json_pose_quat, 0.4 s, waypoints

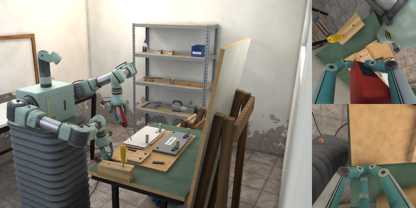R 334 141 22, 16 16 -97, 90 -43 8, 0, tips 0 0 142, 2 8 146, -7 4 147. L 435 120 291, 4 -1 -100, -100 -1 -4, 30, tips 0 9 139, 15 -28 144, -28 2 144. Base. Camera 1344 -1160 859, -44 85 -29, 88 47 1
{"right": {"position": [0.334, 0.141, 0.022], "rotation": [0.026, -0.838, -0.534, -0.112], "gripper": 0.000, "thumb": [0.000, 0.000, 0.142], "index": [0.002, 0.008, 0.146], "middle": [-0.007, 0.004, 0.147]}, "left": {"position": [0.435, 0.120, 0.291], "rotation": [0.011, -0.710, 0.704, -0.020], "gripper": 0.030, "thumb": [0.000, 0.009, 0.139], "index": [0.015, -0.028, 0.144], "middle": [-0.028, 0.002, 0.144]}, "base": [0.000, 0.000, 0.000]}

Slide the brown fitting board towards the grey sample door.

{"right": {"position": [0.336, 0.168, 0.020], "rotation": [0.032, -0.835, -0.536, -0.118], "gripper": 0.059, "thumb": [0.000, 0.027, 0.118], "index": [-0.037, -0.021, 0.096], "middle": [0.036, -0.021, 0.095]}, "left": {"position": [0.435, 0.122, 0.291], "gripper": 0.015, "thumb": [0.003, 0.004, 0.136], "index": [-0.018, -0.005, 0.118], "middle": [0.005, -0.003, 0.134]}}
